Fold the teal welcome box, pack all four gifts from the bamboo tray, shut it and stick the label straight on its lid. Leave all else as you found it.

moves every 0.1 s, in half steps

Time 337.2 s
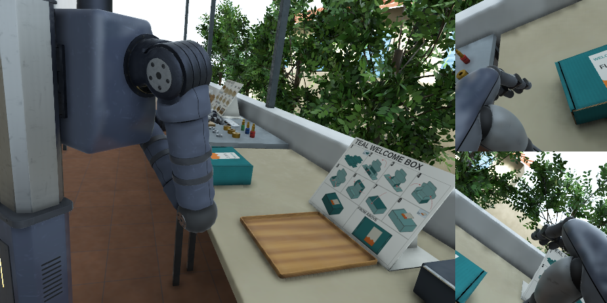C517 R489557489564567538557426535096t515488623i521605625m504606626r487606622l472604602e491587414 L463559569520596481412509454096t515513623i521397625m504394625r487393622l472396602e356515541

hold
hold
hold
hold
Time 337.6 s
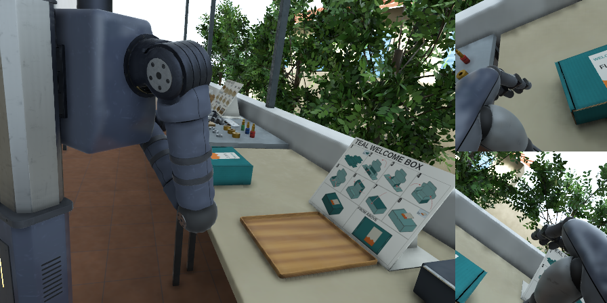C517 R489557489564567538557426535096t515488623i521605625m504606626r487606622l472604602e491587414 L463559569520596481412509454096t515513623i521397625m504394625r487393622l472396602e356515541

hold
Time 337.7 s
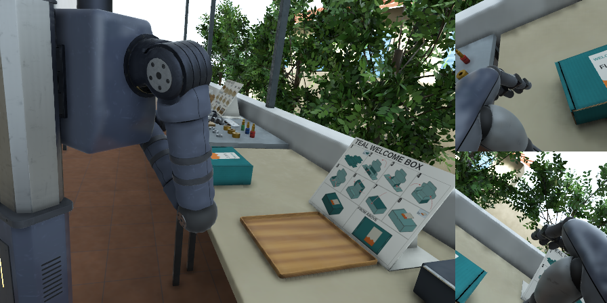C517 R489557489564567538557426535096t515488623i521605625m504606626r487606622l472604602e491587414 L463559569520596481412509454096t515513623i521397625m504394625r487393622l472396602e356515541

hold
hold
hold
hold
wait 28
done
